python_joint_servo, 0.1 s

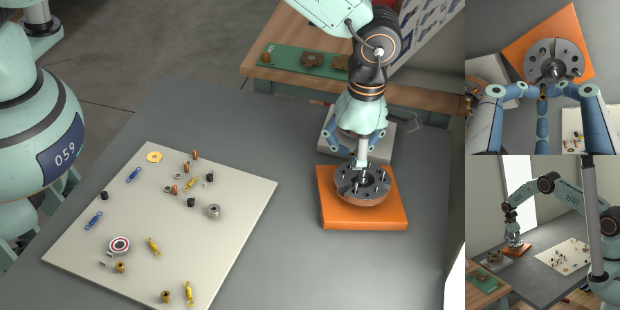R joints -11 55 65 -1 54 144, 622 119 79, 0 0 -100, -68 -74 0, 11, tips 0 -14 132, 13 6 133, -12 6 132. Torso joints 302. Base. Camera 639 -614 717, -24 70 -67, 95 32 0
arm.servo_j([-0.184, 0.956, 1.136, -0.021, 0.943, 2.507])
arm.gripper.move(0.011)
arm.move_thumb(0.000, -0.014, 0.132)
arm.move_index(0.013, 0.006, 0.133)
arm.move_middle(-0.012, 0.006, 0.132)
torso.move(0.302)
base.move(0.000, 0.000, 0.000)

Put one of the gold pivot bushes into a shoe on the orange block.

arm.servo_j([-0.183, 0.970, 1.134, -0.021, 0.931, 2.507])
arm.gripper.move(0.009)
arm.move_thumb(0.000, -0.013, 0.132)
arm.move_index(0.011, 0.005, 0.132)
arm.move_middle(-0.010, 0.006, 0.131)
